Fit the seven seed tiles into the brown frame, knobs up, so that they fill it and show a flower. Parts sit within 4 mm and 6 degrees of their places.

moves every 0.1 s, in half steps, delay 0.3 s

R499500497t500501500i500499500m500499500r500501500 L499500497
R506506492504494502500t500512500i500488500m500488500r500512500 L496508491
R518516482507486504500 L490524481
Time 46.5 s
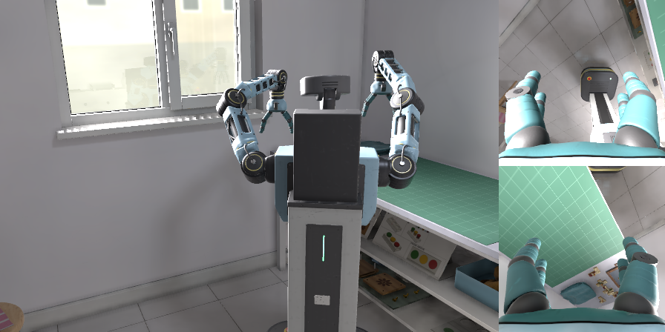C516 R634581704500600500402500517112t519434631i519566631m481566631r481434631e638563637 L527598714500600500598500483112t519566631i519434631m481434631r481566631e482562655

R536532469515472506500t500511499i500489499m500489499r500511499 L478546464
R555550454520456508500t500511499i500490499m500490499r500510499 L466570449e421532484
R573566437528442508500t500512500i500489500m500489500r500511500 L454594431e399552482
R587578423536428505500t500513500i500488500m500488500r500512500e662568374 L445616420e385574479
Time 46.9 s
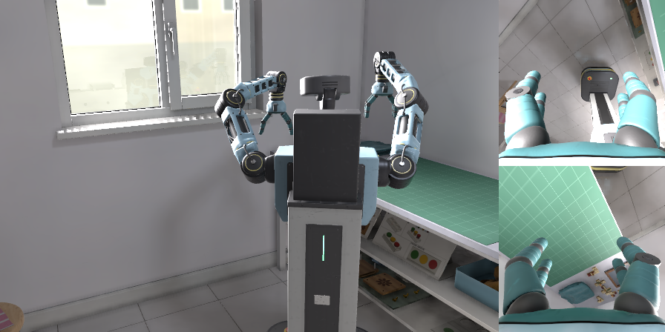C516 R635583703499600502401499513094t519445631i519556632m481556632r481444632e641562634 L526601713500600500598500483112t519566631i519434631m481434631r481566631e480562655

R595584416533420497500t500513500i500488500m500488500r500512500e649594377 L438630411e382594475
R600588412526418489500t500512500i500488500m500488500r500512500e625610389 L435636408e389604467
R603586409517418480500t500512500i500488500m500488500r500512500e596618406 L433640411e396618462
R607584407511418474500t500511500i500488500m500488500r500512500 L430644417e408622452
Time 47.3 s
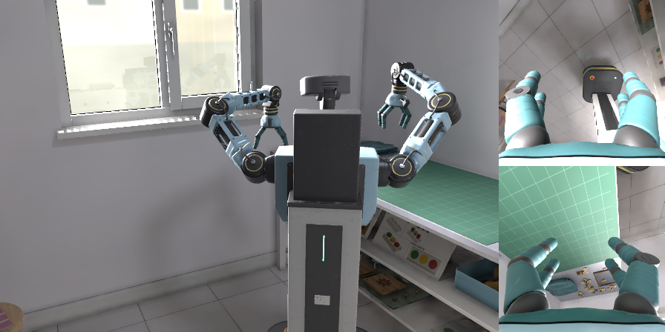C516 R647593694493598516402496481067t519460631i519543631m481543631r481457631e663565618 L519616703500600500599500483112t519566631i519434631m481434631r481566631e465569651

R610582404506418471500t500505500i500489500m500489500r500511500 L428646427e418630444
R616578402503418468500t500503500i500495500m500495500r500505500 L425650436e430632435
R619574400501420467500 L423652449
R623568397500420466500t500507499i500492498m500492498r500508498 L419654456
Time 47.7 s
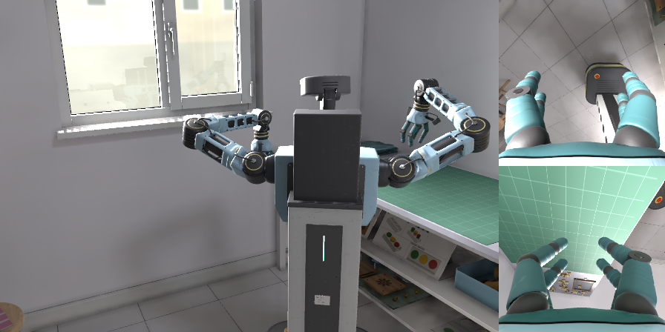C516 R664607680493597525421510440039t519474631i519529631m481529631r481471631e681583601 L508639689500600501598500483112t519566631i519434631m481434631r481566631e448587645

R627562394495420466500t500501500i500498500m500498500r500502500 L417654460
R629556394493420465500t500505499i500491498m500491498r500509498e496594437 L419654456e474566406
R630548396484422469500t500497501i500501501m500501501r500498501 L423648449e482542408
R628538400474426475500e492530462 L427638442e489522413
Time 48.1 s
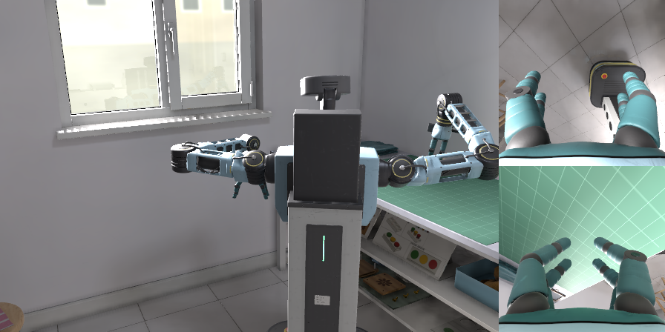C516 R684618665499597526458523413028t519479631i519523631m481523631r481477631e687603587 L496663681501600500598499483112t519566631i519434631m481434631r481566631e438607634

R621528405469430482500i500504501m500504501r500496501e494492472 L433626434e490508418
R608518417467438490500t500499500e499466479 L439618426e495494427
R597512426468444497500e500454491 L445612415e496482437
R580504440472452501500e503456504 L448610401e497470445
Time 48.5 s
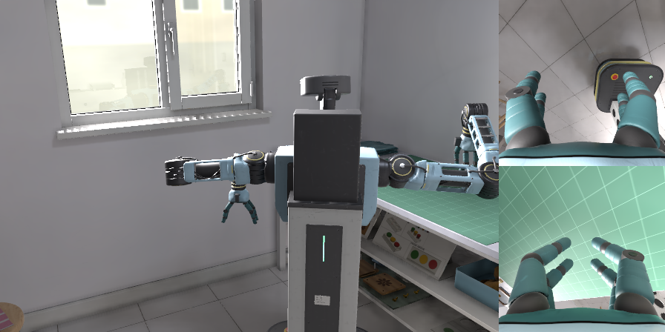C516 R704626649504598520502520402029t519477631i519522631m481522631r481477631e686616578 L484687673501600500599499483112t519566631i519434631m481434631r481566631e434616619

R566502451478460504500e503462511 L449610386e500460457
R549500467485472503500e503476508 L453606370e501452476
R532500478489480503500e498476508 L455602360e503452495
R517500489e498478504 L460592364e501464512
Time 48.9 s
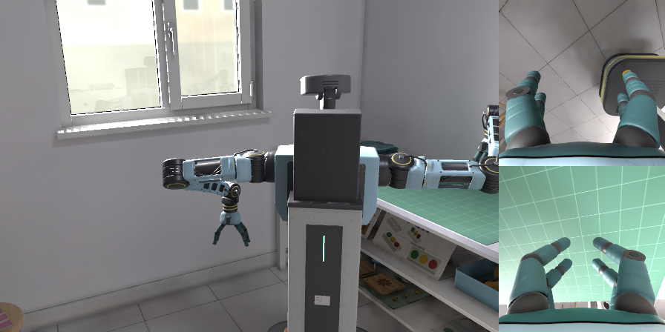C516 R720628638502600506531505405031t519476631i519524631m481524631r481476631e686610576 L476705660500600500598500483112t519566631i519434631m481434631r481566631e434614609

L467582377e500482527
L473566400e499496529
L479552424e501510525
L484536449
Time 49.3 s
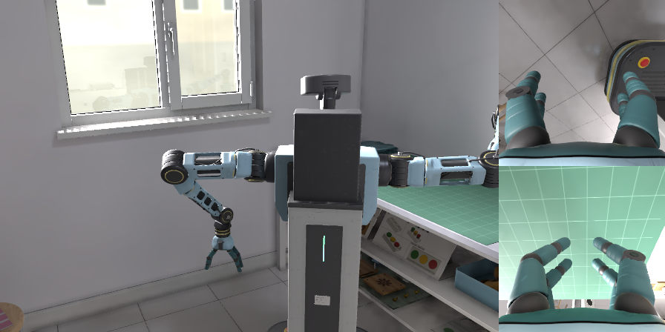C516 R725628634500600500542500409031t519476631i519524631m481524631r481476631e686606577 L469722639500600500599500483112t519566631i519434631m481434631r481566631e434607606

L490526468
L494514481
hold
hold
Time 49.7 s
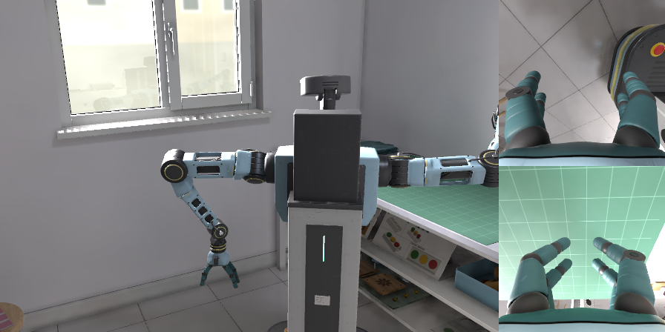C516 R725628634500600500542500409031t519476631i519524631m481524631r481476631e686605577 L466730627500600500598500483112t519566631i519434631m481434631r481566631e434607610

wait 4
R498498499
R499498497
hold
hold
R498498499
hold
hold
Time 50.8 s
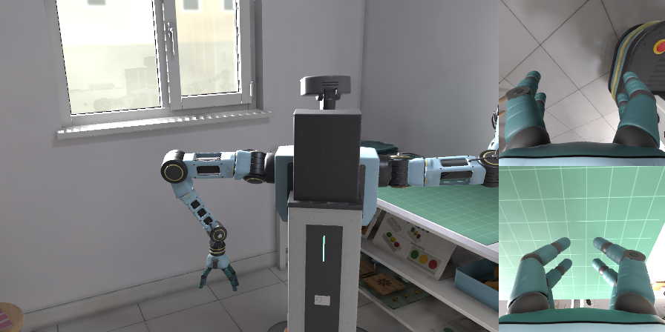C516 R725628634500600500542500409031t519476631i519524631m481524631r481476631e686605577 L465731626500600500598500483112t519566631i519434631m481434631r481566631e434608611

B501500500
B505502502
B510506505
L499502502 B517510508
B523513510
B529515513
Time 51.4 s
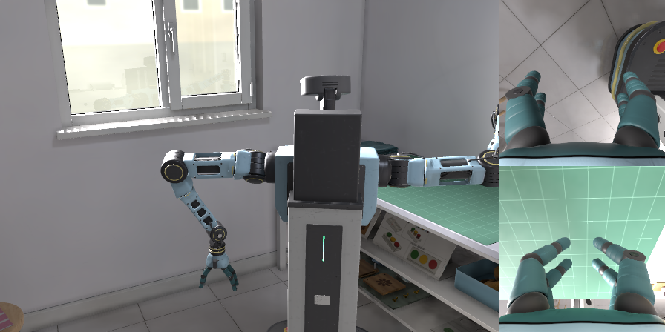C516 R725628635500600500542500409031t519476631i519524631m481524631r481476631e686605578 L465731626500600500599500483112t519566631i519434631m481434631r481566631e434608612

B535518515
B540522518
B544525520
B548527522
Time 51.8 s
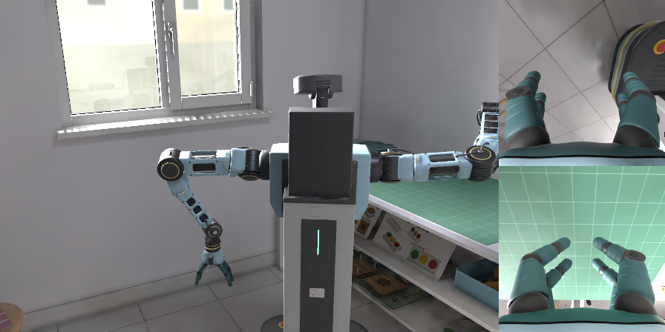C516 R719628653500600500545500411031t519476631i519524631m481524631r481476631e682605592 L459731635500600500599500486112t519566631i519434631m481434631r481566631e429608618

B553529523
B556531525
B559532526
B561533527
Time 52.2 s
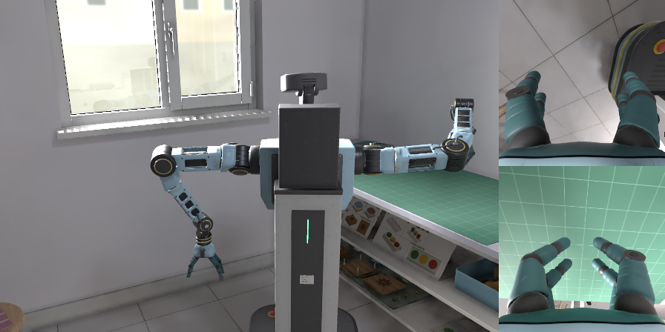C516 R706628684500600500551500414031t519476631i519524631m481524631r481476631e674605620 L449731650500600500600500493112t519566631i519434631m481434631r481566631e420608631

B562535528
B563536529
B563535529
B563535528
